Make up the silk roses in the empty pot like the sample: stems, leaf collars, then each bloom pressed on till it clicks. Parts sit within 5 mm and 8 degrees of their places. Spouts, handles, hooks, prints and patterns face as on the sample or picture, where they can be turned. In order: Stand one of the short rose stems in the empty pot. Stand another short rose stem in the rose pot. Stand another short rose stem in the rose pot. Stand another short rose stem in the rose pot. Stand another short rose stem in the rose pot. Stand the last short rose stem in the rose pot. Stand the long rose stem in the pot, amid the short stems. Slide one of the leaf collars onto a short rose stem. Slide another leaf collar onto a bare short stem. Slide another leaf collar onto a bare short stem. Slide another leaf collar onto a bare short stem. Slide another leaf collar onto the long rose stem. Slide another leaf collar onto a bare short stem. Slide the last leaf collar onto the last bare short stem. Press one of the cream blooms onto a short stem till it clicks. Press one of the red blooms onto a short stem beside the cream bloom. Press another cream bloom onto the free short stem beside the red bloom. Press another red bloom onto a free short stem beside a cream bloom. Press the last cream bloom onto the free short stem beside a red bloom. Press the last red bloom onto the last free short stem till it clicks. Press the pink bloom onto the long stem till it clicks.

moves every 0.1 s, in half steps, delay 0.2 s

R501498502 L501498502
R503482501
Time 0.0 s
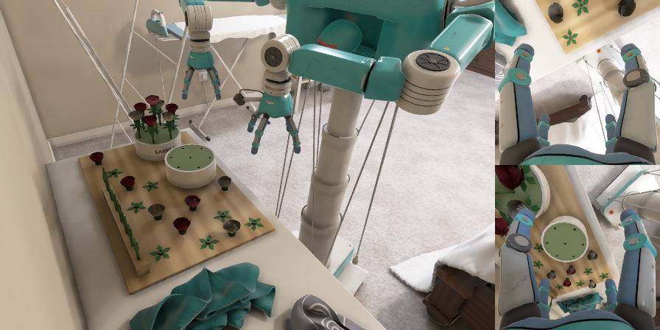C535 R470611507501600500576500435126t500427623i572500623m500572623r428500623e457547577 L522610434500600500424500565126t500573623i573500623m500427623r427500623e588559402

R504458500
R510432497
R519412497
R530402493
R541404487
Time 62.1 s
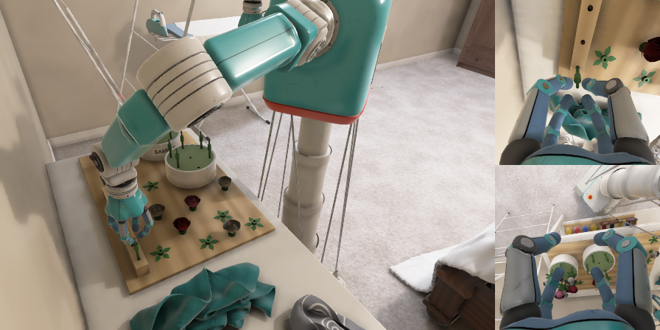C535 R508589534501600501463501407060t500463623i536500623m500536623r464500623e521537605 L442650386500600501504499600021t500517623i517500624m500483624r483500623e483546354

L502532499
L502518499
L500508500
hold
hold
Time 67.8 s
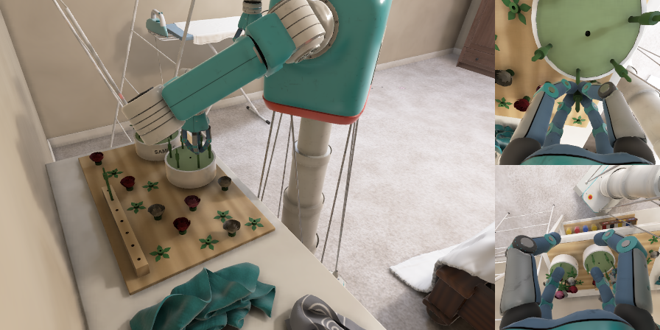C535 R508589534501600501463501407060t500463623i536500623m500536623r464500623e521537605 L469644470502600499500501600006t500510623i509500623m500490623r489500623e460579399

L500524500
L502516499t500491495i488501493m500513492r513501493
L502506499t500497499i496500498m500505498r504500498
Lt500501500i501500500m500499500r499500500
Lt500502500i502500500m500498500r498500500
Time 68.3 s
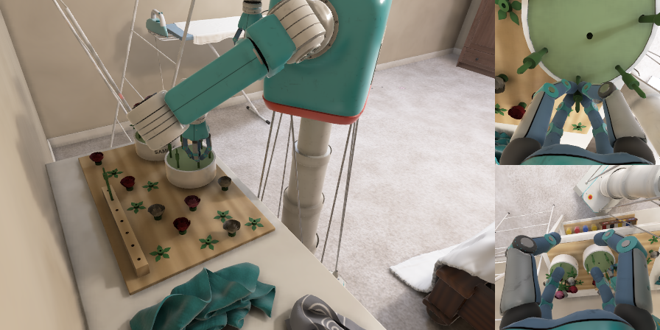C535 R508589534501600501463501407060t500463623i536500623m500536623r464500623e521537605 L469650471501600499501501600008t500510623i510500623m500489624r489500623e461582400

Lt500503500i503500500m500497500r497500500
Lt500504500i504500500m500496500r496500500
Lt500505500i506500500m500495500r495500500
Lr497500500
Li503500500
hold
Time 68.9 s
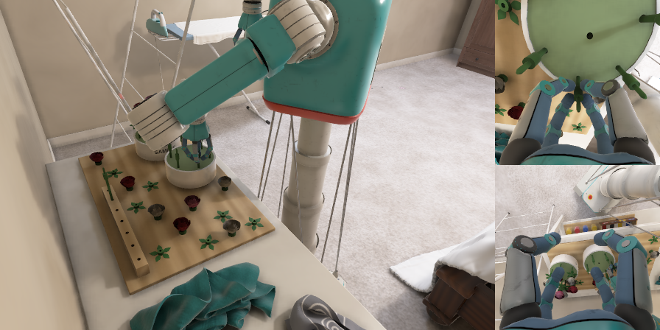C535 R508589534501600501463501407060t500463623i536500623m500536623r464500623e521537605 L469651471501600499501501600018t500516623i515500623m500484624r484500623e461582400

hold
L502488499
L502476499
L500464500
L496456497
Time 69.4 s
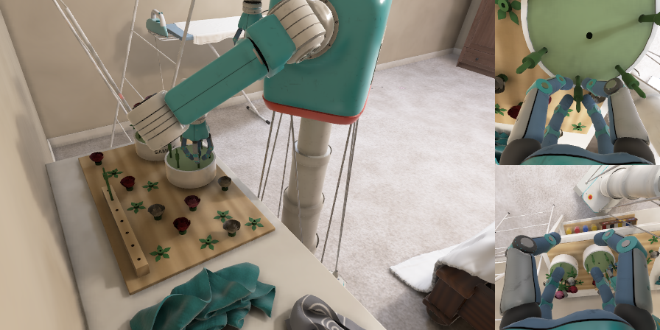C535 R508589534501600501463501407060t500463623i536500623m500536623r464500623e521537605 L470649471502600499501501600021t500517623i517500623m500483624r483500623e461581400

L483444489
L462440480
L436450466500498500500
L419464455
L410476451
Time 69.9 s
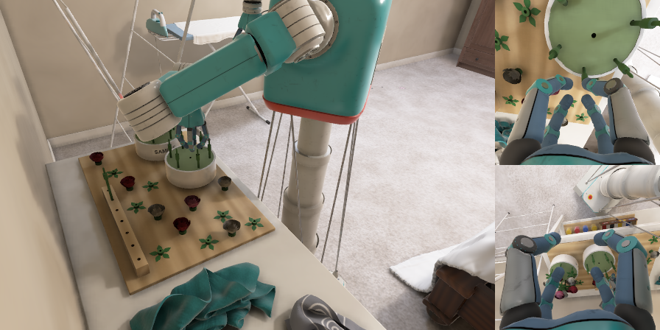C535 R508589534501600501463501407060t500463623i536500623m500536623r464500623e521537605 L463636467501600499500501600021t500517623i517500623m500483624r483500623e458572394

L406484448501500502500
L406492448
L407496450501498502500
L407500450
L406502448501498502500
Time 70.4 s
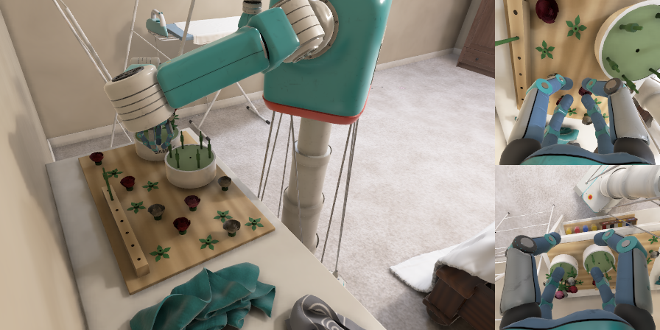C535 R508589534501600501463501407060t500463623i536500623m500536623r464500623e521537605 L438632454501600500499500600021t500517623i517500623m500482624r483500623e458563385

L412506450
L417508456
L436508466
L457506475501500502500
L479502486
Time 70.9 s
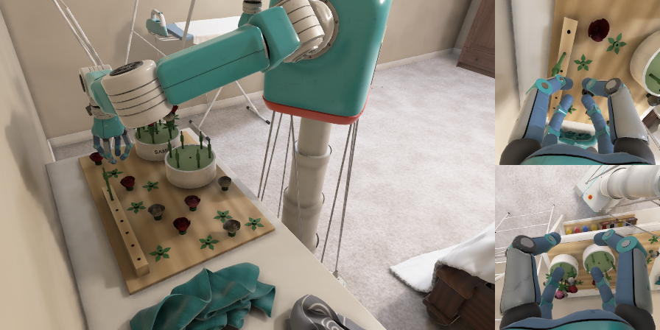C535 R508589534501600501463501407060t500463623i536500623m500536623r464500623e521537605 L413634441500600500498500600021t500517623i517500623m500482624r483500623e458562386

hold
hold
hold
L502516499
L502534499
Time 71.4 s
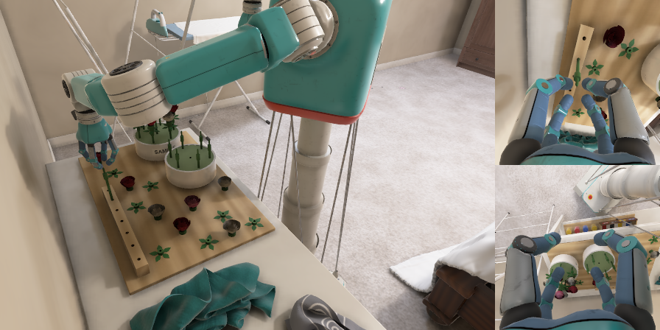C535 R508589534501600501463501407060t500463623i536500623m500536623r464500623e521537605 L409635439500600501498499600021t500517623i517500623m500482624r483500623e457562387

L504542500
L502540499
L502530499
L502518499500500500500
L503508501
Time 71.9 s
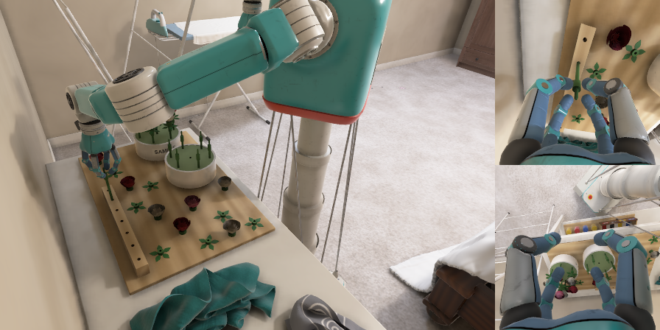C535 R508589534501600501463501407060t500463623i536500623m500536623r464500623e521537605 L409645439500600501498499600021t500517623i517500623m500482624r483500623e458567389

hold
hold
Lt500495500i496500500m500505500r504500500
Li495500500m500506500r505500500
Lt500495500i495500500m500506500r505500500
Lt500495500i495500500m500507499r505500500
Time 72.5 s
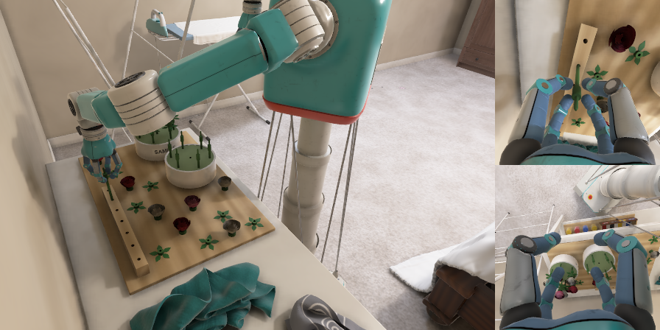C535 R508589534501600501463501407060t500463623i536500623m500536623r464500623e521537605 L409646439500600501498499600017t500515623i516500623m500484624r484500623e458568390

Lt500495500i495500500m500507499r505500500
Lt500499500i494500500m500502499r506500500
Lt500497498i496500498m500505497r504500498
Lt500492496i490500494m500512494r510500494
Lt500488493i484500490m500518490r515500490
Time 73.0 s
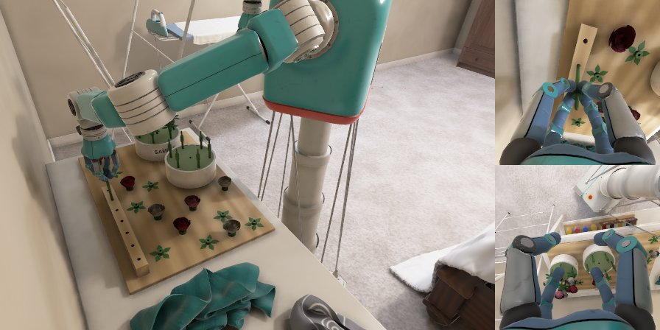C535 R508589534501600501463501407060t500463623i536500623m500536623r464500623e521537605 L409646439500600501498499600009t500511624i511500625m500488624r489500625e458568390

Lt500487493i483500489m500519489r517500489
L502496499t500488493m500518489r516500490
L502488499
L502478499i484500490
L502466499
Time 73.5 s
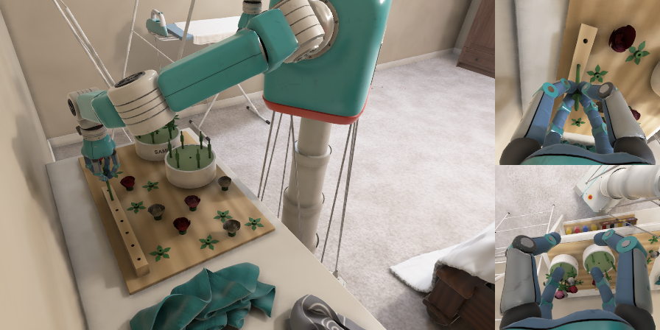C535 R508589534501600501463501407060t500463623i536500623m500536623r464500623e521537605 L409646439500600500498500600006t500510623i510500623m500490624r490500623e458568390

L502458499
L499450498
L503448501
L520448516
L540448533
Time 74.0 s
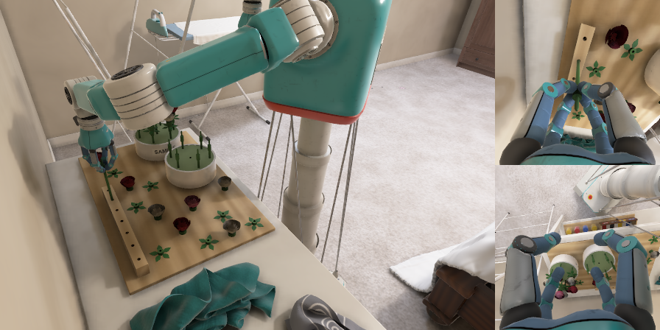C535 R508589534501600501463501407060t500463623i536500623m500536623r464500623e521537605 L409636439500600501498499600006t500510623i510500623m500490623r490500623e457562387

L560456552497498499500
L573462563
L581470570
L583476569
L581480570
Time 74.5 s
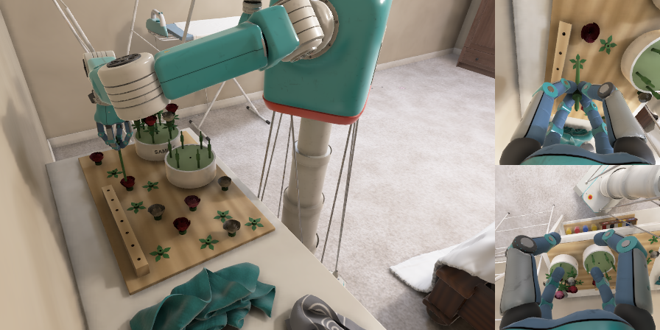C535 R508589534501600501463501407060t500463623i536500623m500536623r464500623e521537605 L423625451500600499497501600006t500510623i510500623m500490623r490500623e456559388

L582484572498500501500
L585488572498498501500
L582492572
L578500569
L575508564499500498500
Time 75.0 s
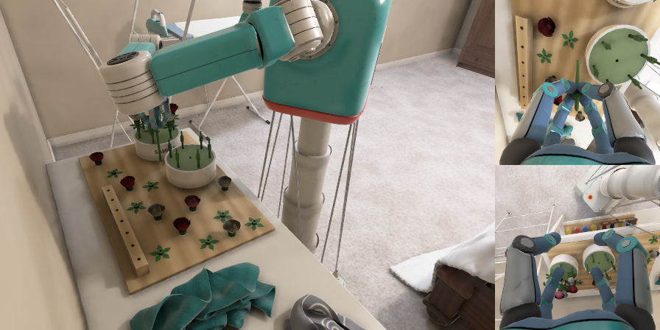C535 R508589534501600501463501407060t500463623i536500623m500536623r464500623e521537605 L446621471499600498496502600006t500510623i510500623m500490623r490500623e452563401

L559512550
L538514532
L519508515
hold
L502498499
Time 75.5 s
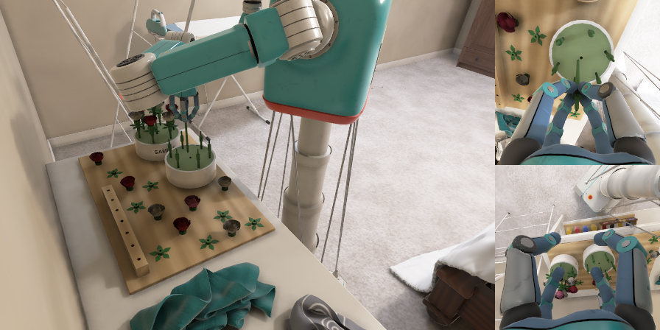C535 R508589534501600501463501407060t500463623i536500623m500536623r464500623e521537605 L461624484500600498496502600006t500510623i510500623m500490623r490500623e452568413

hold
L502500499
L502510499
L501520497
L502520499
L502514499
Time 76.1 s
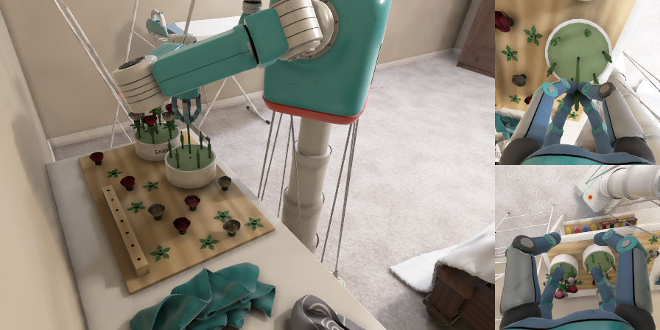C535 R508589534501600501463501407060t500463623i536500623m500536623r464500623e521537605 L461626484500600498496502600006t500510623i510500623m500490623r490500623e452569413

L500514500
L502516499
L502510499
hold
hold
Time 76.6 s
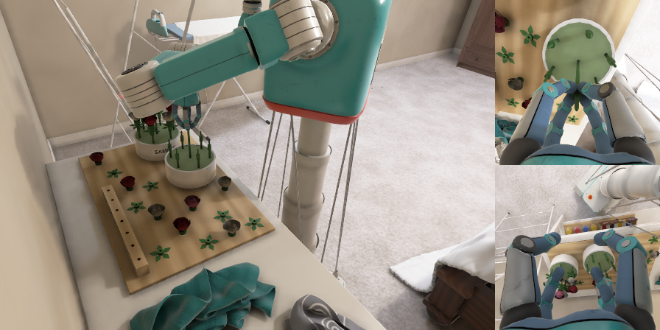C535 R508589534501600501463501407060t500463623i536500623m500536623r464500623e521537605 L461631484500600498496502600006t500510623i510500623m500490623r490500623e453572413

hold
L503508501
L503520501
L502526499
L501528497
L502524499
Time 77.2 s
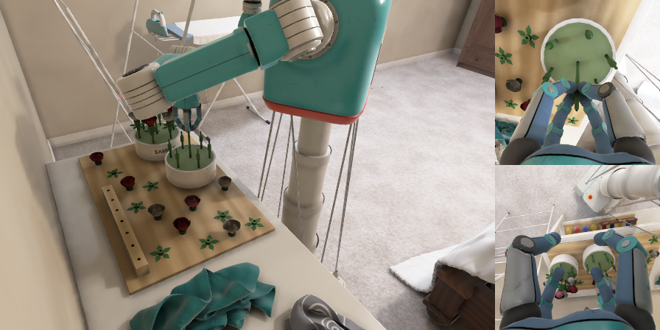C535 R508589534501600501463501407060t500463623i536500623m500536623r464500623e521537605 L461634484500600498496502600006t500510623i510500623m500490623r490500623e454574413

L502516499t500491495i488500493m500513492r512500493
Lt500497499i496500498m500505498r504500498
Lt500501500i501500500m500499500r499500500
Lt500502500i502500500m500498500r498500500
Lt500503500i503500500m500497500r497500500
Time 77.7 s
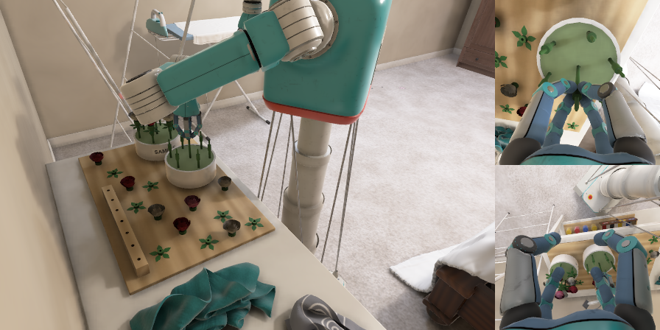C535 R508589534501600501463501407060t500463623i536500623m500536623r464500623e521537605 L461639484500600498496502600007t500510624i511500623m500489624r490500623e455575413

Lt500504500i504500500m500496500r496500500
Lt500506500i505500500m500495500r495500500
Lt500504500i503500500
Li502500500
hold
hold
